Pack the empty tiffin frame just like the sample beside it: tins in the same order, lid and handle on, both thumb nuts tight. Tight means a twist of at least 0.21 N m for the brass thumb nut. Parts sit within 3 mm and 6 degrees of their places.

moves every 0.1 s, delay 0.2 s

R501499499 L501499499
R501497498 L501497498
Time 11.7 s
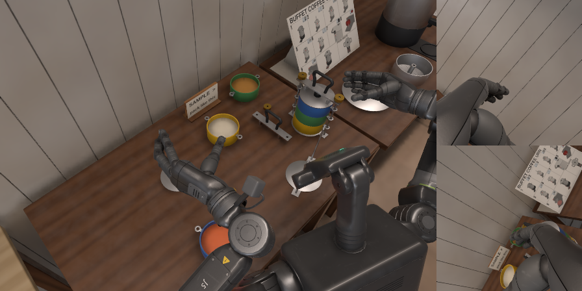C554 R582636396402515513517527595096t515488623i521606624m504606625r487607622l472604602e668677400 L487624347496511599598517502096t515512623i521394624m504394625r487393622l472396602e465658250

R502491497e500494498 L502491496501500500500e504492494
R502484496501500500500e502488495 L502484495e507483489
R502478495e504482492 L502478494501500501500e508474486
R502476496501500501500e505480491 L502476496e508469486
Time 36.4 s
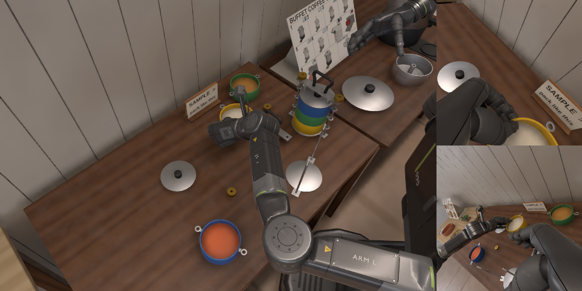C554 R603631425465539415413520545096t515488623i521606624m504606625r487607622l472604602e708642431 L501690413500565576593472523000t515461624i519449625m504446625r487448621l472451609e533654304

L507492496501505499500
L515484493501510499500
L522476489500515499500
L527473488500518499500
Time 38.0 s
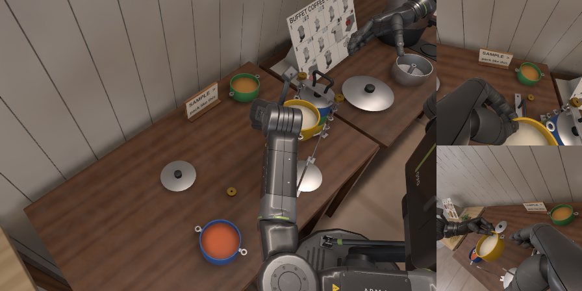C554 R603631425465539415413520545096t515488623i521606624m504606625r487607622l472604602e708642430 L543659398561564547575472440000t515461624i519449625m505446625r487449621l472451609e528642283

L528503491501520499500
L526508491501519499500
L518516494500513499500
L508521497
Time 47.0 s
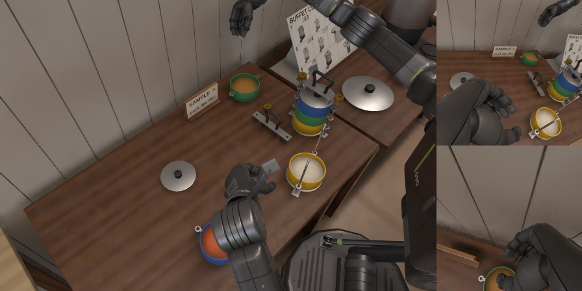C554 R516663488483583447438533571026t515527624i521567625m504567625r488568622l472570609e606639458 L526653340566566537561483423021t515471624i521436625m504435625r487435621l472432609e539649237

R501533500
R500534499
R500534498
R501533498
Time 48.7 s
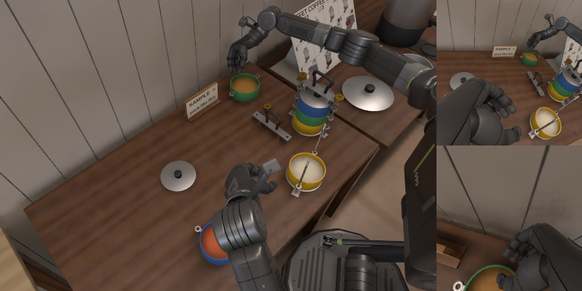C554 R516700488483584448438532572026t515527624i521567625m504567625r488568622l472570609e609655458 L526652340566566537561483423021t515471624i521436625m504435625r487435621l472432609e538649237

R502497498 L502499499
R503497498
R503497498
L501499498
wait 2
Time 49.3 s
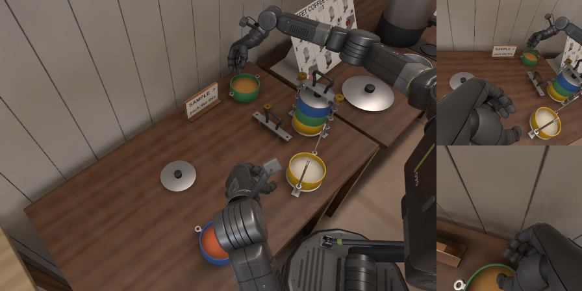C554 R516700488483584448438532572026t515527624i521567625m504567625r488568622l472570609e610655458 L526652340566566537561483423021t515471624i521436625m504435625r487435621l472432609e539649237

R501506501500503500500
R502513502500505500500
R502517502
R502516500500502500500
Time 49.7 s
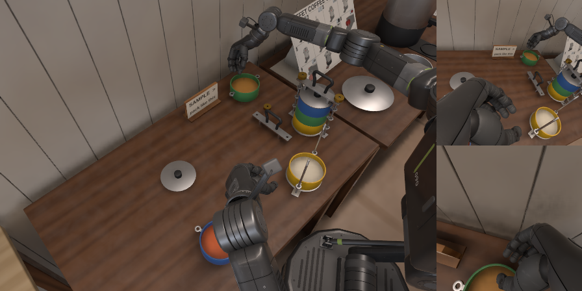C554 R516703489481583448441532574026t515527624i521567625m504567625r488568622l472570609e610656458 L526652340566566537561483423021t515471624i521436625m504435625r487435621l472432609e539649237

R501513499
R501511499
R500505499
hold
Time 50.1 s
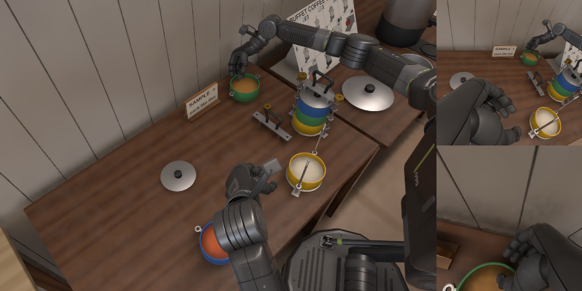C554 R517709489480583448442532575026t515527624i521567625m504567625r488568622l472570609e610658458 L526652340566566537561483423021t515471624i521436625m504435625r487435621l472432609e539649237

R501499499
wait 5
Rt499499500
hold
hold
Rt499505500i500496500m500495500r500495500l500495500
hold
Ri500496500m500495500r500495500l500495500
Rt500506500i500496500m500495500r500495500l500494500
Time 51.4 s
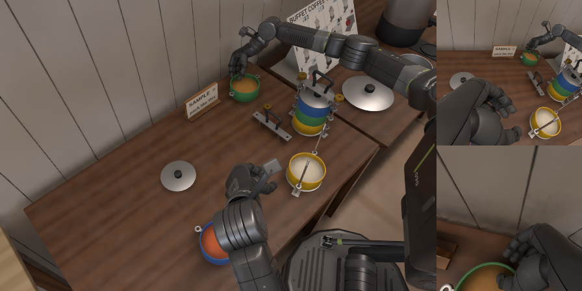C554 R517710489480583448442532575023t515527625i521566625m504565626r488565622l472568609e610659458 L526652340566566537561483423021t515471624i521436625m504435625r487435621l472432609e539649237

Rt500506500i500496500m500495500r500495500l500494500
R500500499i500496500m500495500r500495500l500494500
Rt499507499i500495500m500494500r500495500l500494500
Rt499507499i500495500m500495500r500495500l500494500
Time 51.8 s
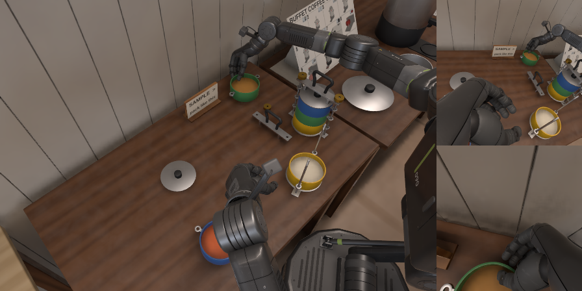C554 R517710489480583448442533575012t516533625i521561625m504558626r488559622l472561609e610659457 L526652340566566537561483423021t515471624i521436625m504435625r487435621l472432609e539649237

Rt499507499i500495500m500494499r500494500l501495500
Rt499506499i500495500m500500499
Rt499501499i500495500
Rt499508497i500497498m500496498r500496500l500497500
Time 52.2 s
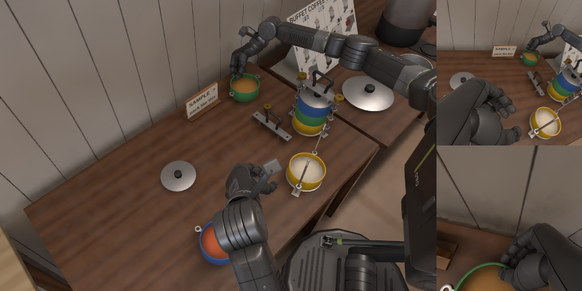C554 R517710489480583448442532575003t516537625i521555625m504554626r488553622l472554610e610659457 L526652340566566537561483423021t515471624i521436625m504435625r487435621l472432609e539649237

Rt501521492i499492496m501491497
Rt503533484i499486492m501489495
Rt503535482i499485493m501489495r501494497
Rr501495497
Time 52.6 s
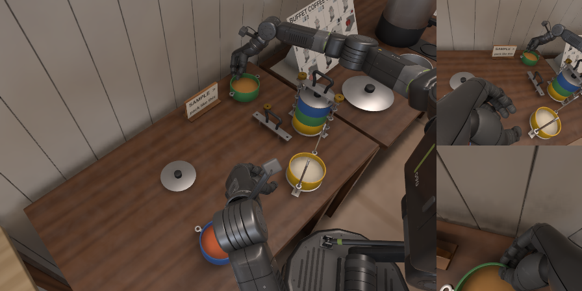C554 R517710489480583448442532575000t516538624i521552624m504554626r487550622l472551610e610659457 L526652340566566537561483423021t515471624i521436625m504435625r487435621l472432609e539649237

Rt503533483i497487494
hold
Rr501495498
R501499498
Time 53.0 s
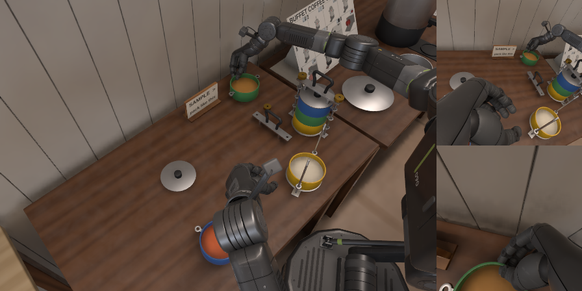C554 R517710489480584449442532575000t517539624i524551624m505554626r487548622l472551610e610659457 L526652340566566537561483423021t515471624i521436625m504435625r487435621l472432609e539649237

R502495498
R502488497
R501477497500500500500t504533483i497485493m500488494r501497498
R501466496500499500500
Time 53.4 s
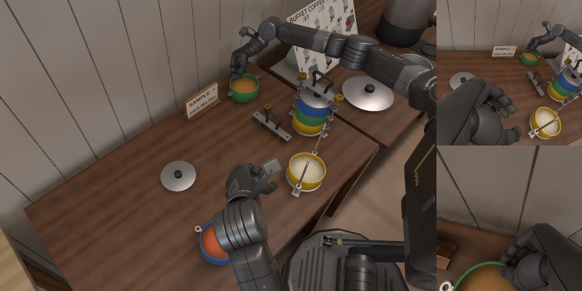C554 R517709489480584449442532575000t516539624i522552624m505554626r487548622l472551610e611658458 L526653340566566537561483423021t515471624i521436625m504435625r487435621l472432609e539649237

R501461496
R501463495
R501470496
R501478497e499489501
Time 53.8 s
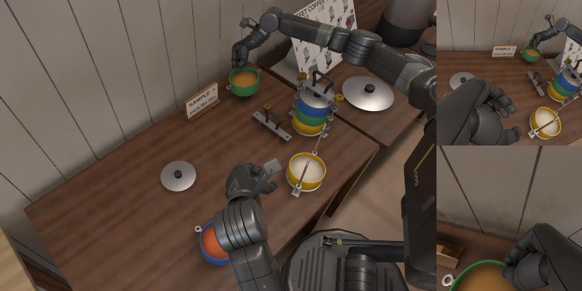C554 R517697488481584449441532575000t515540624i517552624m503552625r488546620l472551610e612654459 L526652340566566537561483423021t515471624i521436625m504435625r487435621l472432609e539649236

R501486498
R501492498499499500500
hold
hold
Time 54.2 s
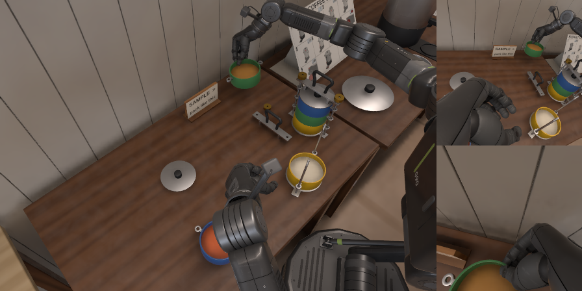C554 R517690487481584449441532574000t515540624i517552624m503552625r488546620l472551610e612651460 L526652340566566537561483423021t515471624i521436625m504435625r487435621l472432609e539649237

Ri503484492m501490495r500499500
hold
hold
Ri503483492r500501500
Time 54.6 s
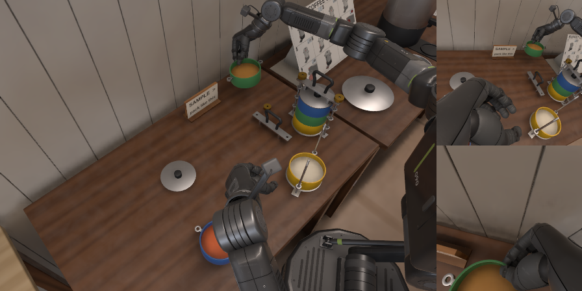C554 R517690487481584449441532574000t515540624i517552624m503552625r488546620l472551610e612651460 L526652340566566537561483423021t515471624i521436625m504435625r487435621l472432609e539649237

R501497498
hold
hold
Ri500484493
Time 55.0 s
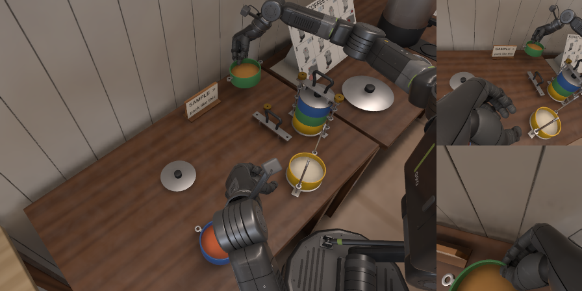C554 R517690487481584449441532574000t515540624i519553624m502553625r488547621l472551610e612651460 L526652340566566537561483423021t515471624i521436625m504435625r487435621l472432609e539649237

R501497499
R501495499
R501484498500496502500i497487494
R501472494501492504500
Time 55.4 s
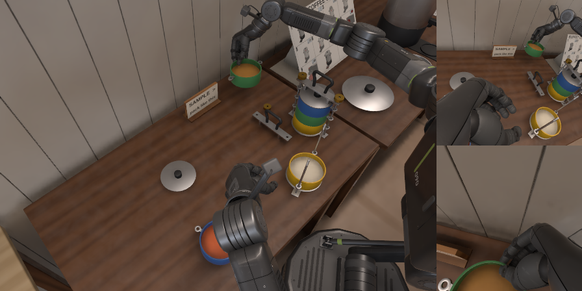C554 R517690487481584449441532574000t516539624i524551624m502553626r488548621l472551610e612651460 L526652340566566537561483423021t515471624i521436625m504435625r487435621l472432609e539649236

R503464481501489504500
R504464467500488504500m503488494
R506469457500489502500
R507475450499491501500
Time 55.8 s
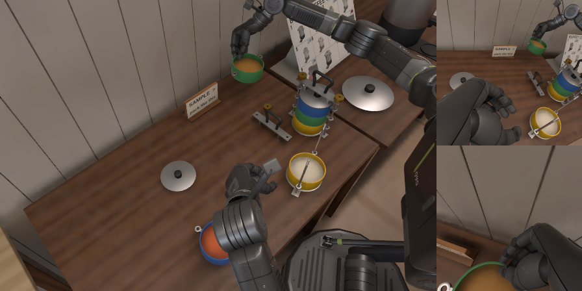C554 R517679482483584448431528567000t516540624i524551624m502553626r488548621l472551610e615648461 L526652340566566537561483423021t515471624i521436625m504435625r487435621l472432609e539649236

R507480447499492500500e512497503
R507482445499492500500e509495503
R507482444499492500500
R508483445499493499500
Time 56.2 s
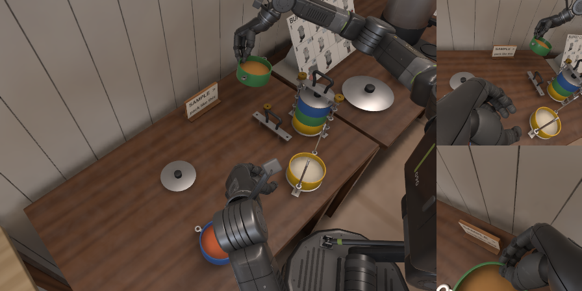C554 R520670462488583446422526557000t517540624i524551624m506554626r487549621l472551610e621647463 L526652340566566537561483423021t515471624i521436625m504435625r487435621l472432609e539649237

R507483445499493499500
R507483444499493500500
R507483444499492500500
R508483445499492499500
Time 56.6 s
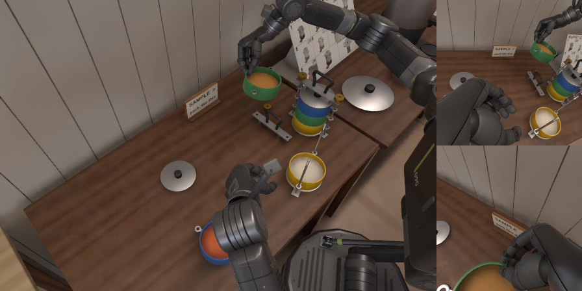C554 R523664439494583445417526549000t517540624i524551624m506554626r487548621l472551610e620646463 L526652340566566537561483423021t515471624i521436625m504435625r487435621l472432609e538649237

R507484448499493499500t504533482i496487493m499487492r501497499
R506485453500494500500
R505488464500495500500e487494496
R504491476
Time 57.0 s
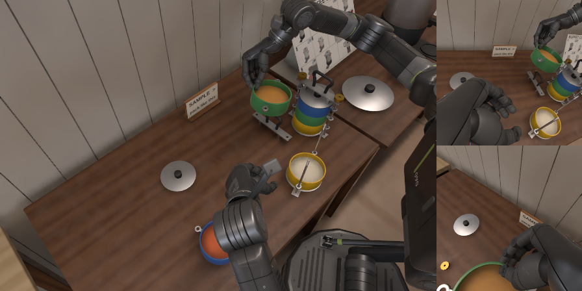C554 R526658417499583445412526540000t517540624i522552624m505553626r488548621l472551610e614645461 L526652340566566537561483423021t515471624i521436625m504435625r487435621l472432609e538649237

R503495489499498499500
R501497497499499499500
hold
R501498500
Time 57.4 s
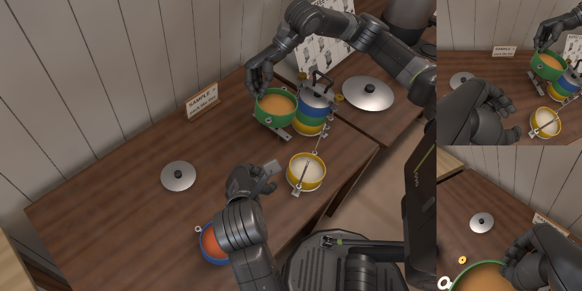C554 R527655408501583445410526536000t517540624i520552624m505553625r488546621l472551610e612644460 L526652340566565537561483423021t515471624i521436625m504435625r487435621l472432609e538649237

hold
R501498499
R499498498 L501499498 B500500499
R498499496 L500499496 B499499497
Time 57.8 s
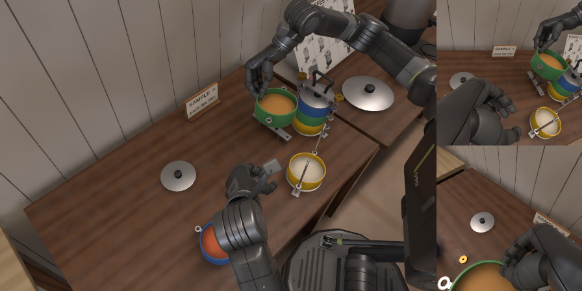C554 R527655408502583445411526536000t517540624i520552624m505553625r488546621l472551610e611644460 L526652340566565537561483423021t515471624i521436625m504435625r487435621l472432609e539649237

R497498495500499499500 L499499494500499500500 B499499494
R496498494500498500500t504532483i499485493r499500500 L499498493500498500500 B499499493
R495497492500498500500 L499498492 B499499491
R493498490500498500500 L498499491500498500500 B498498490
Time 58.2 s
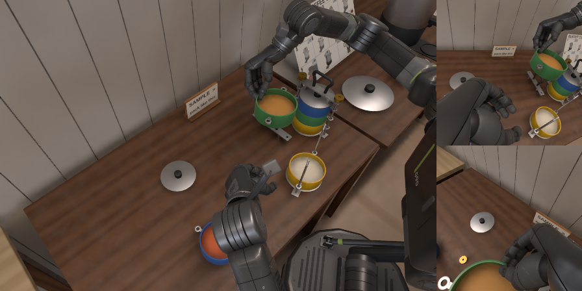C554 R527655408502583445411526537000t517540624i520552624m505553625r488546621l472551610e611644460 L526652340566565537561483423021t515471624i521436625m504435625r487435621l472432609e538649237

R492498490499498500500m500488494r501498499 L498499489500498500500 B498498488
R491498489499497500500 L498499488500497500500 B498498487
R490498487500497499500 L498499487500497500500 B498498485
R489498485500497499500i503484493m502490495 L497499485500497500500 B498498484
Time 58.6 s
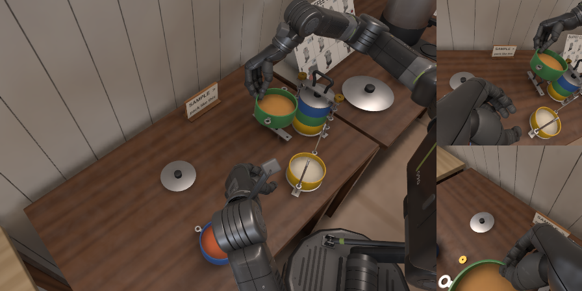C554 R527655409501583444411526537000t517540624i517552624m503552625r488546620l472551610e612644459 L526652340566565537560482422021t515471624i521436625m504435625r487435621l472432609e538649237

R488498485500497500500 L497499484500497500500e509496485 B497497483
R487498484500496500500 L496499483500496500500 B497497482
R487497483499496500500 L497499482500496501500 B497497480
R486498482499496500500t503532483 L496499481500496501500 B497497479
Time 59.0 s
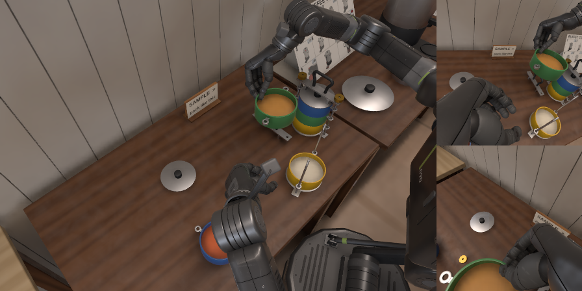C554 R527656409501584445411526537000t517540624i517553624m503552625r488545620l472551610e613644458 L526652340566565537561482422021t515471624i521436625m504435625r487435621l472432609e539648236

R484498481500496500500 L495499480500496500500 B497497478
R484498480500496500500 L495499480500496500500 B497497478
R484498480500496500500 L496499480500495500500 B496496477
R484498480499495499500t502532484 L496499479500495500500 B496496476
